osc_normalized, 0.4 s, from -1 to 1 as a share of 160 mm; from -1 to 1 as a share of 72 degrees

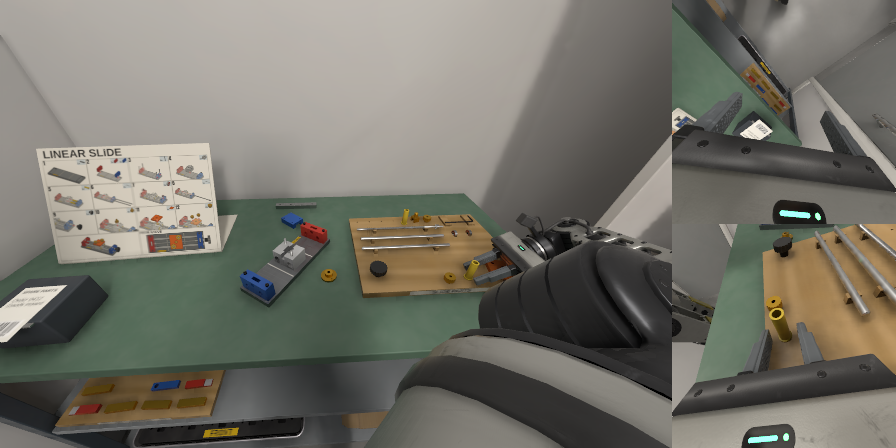R 146 -553 35, 55 67 -50, 77 -63 0, 36. L 420 262 301, 0 0 -100, 0 100 0, 110. Base. Head -43 36. Camera 104 -60 445, 59 -55 -59, -68 -73 0

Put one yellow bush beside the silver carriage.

[0.000, 0.000, 0.000, 0.000, 0.000, 0.000, 1.00, 0.000, 0.000, 0.000, 0.000, 0.000, 0.000, -1.00, 0.000, 0.000, 0.000, 0.000, 0.000]
